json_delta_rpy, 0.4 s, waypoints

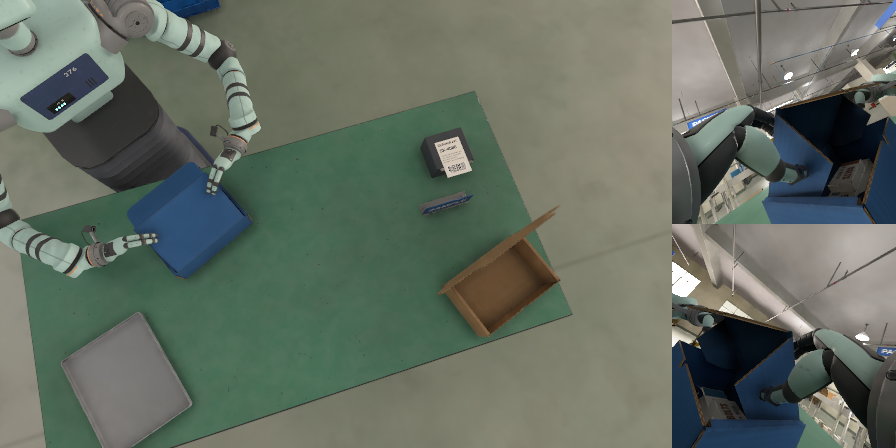R 490 -104 139, 31 79 -53, 42 39 82, 49, tips 13 9 105, 17 71 105, 3 70 105. L 489 112 140, 31 -79 -53, -43 39 -82, 50, tips 13 -7 104, 17 -71 105, 4 -68 105. Base. Camera 999 99 1259, -18 17 -97, 67 74 0

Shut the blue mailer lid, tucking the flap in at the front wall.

{"right": {"position": {"x": -1.6, "y": -1.9, "z": 1.2}, "rotation": {"roll": -4.7, "pitch": 3.5, "yaw": -0.2}, "grip": 0.64, "thumb": {"thumb_x": -0.3, "thumb_y": -1.9, "thumb_z": -0.1}, "index": {"index_x": -0.1, "index_y": 1.4, "index_z": 0.0}, "middle": {"middle_x": 0.0, "middle_y": 2.0, "middle_z": 0.0}}, "left": {"position": {"x": -3.9, "y": 4.0, "z": 10.5}, "rotation": {"roll": 6.5, "pitch": 9.0, "yaw": 0.5}, "grip": 0.65, "thumb": {"thumb_x": -0.1, "thumb_y": 1.6, "thumb_z": 0.0}, "index": {"index_x": 0.1, "index_y": -1.6, "index_z": 0.0}, "middle": {"middle_x": 0.0, "middle_y": -1.5, "middle_z": 0.0}}}
